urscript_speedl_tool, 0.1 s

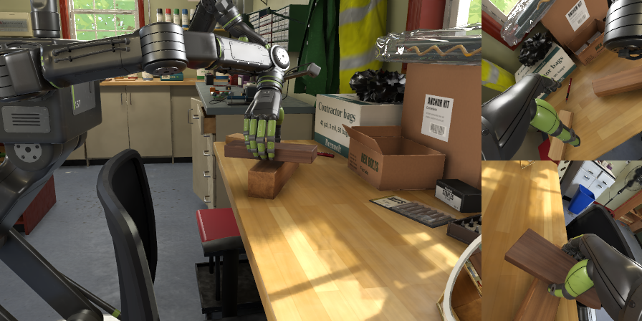R 75 214 907, 8 100 -2, -31 0 -95, 61, tips 15 8 124, 21 84 125, 4 84 125, -13 84 122, -28 83 109. L 35 52 1182, 0 100 0, -100 0 -1, 96, tips 15 12 123, 21 -106 124, 4 -106 125, -13 -107 122, -28 -104 102. Camera 1192, 0 26 97, 100 -1 0

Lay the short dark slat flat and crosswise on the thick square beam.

speedl(in_tool([-0.013, -0.004, 0.034, 0.05, -0.01, -0.08]), a=5) # right
rq_move(134) # right
set_thumb([0.000, 0.000, 0.000]) # right
set_index([0.000, 0.000, 0.000]) # right
set_middle([0.000, 0.000, 0.000]) # right
set_ring([0.000, 0.000, 0.000]) # right
set_little([0.006, 0.009, 0.002]) # right
speedl(in_tool([0.000, 0.000, 0.000, 0.00, 0.00, 0.00]), a=5) # left
rq_move(0) # left
set_thumb([0.000, 0.000, 0.000]) # left
set_index([0.000, 0.000, 0.000]) # left
set_middle([0.000, 0.000, 0.000]) # left
set_ring([0.000, 0.000, 0.000]) # left
set_little([0.000, 0.000, 0.000]) # left
